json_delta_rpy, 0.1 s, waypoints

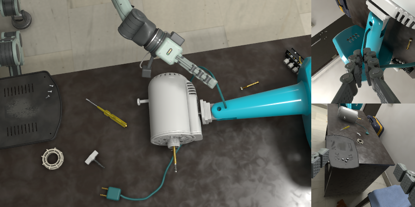R 429 -99 963, 40 86 -31, 91 -35 21, 116. L 581 831 822, 58 70 -41, -53 -6 -85, 5. Camera 1013 669 1976, -32 1 -95, 15 99 -4

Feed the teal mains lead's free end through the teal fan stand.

{"right": {"position": {"x": 0.1, "y": 0.1, "z": 0.0}}, "left": {"position": {"x": 4.0, "y": 1.8, "z": -6.8}, "rotation": {"roll": -0.1, "pitch": 0.1, "yaw": -0.5}, "grip": 0.00}}
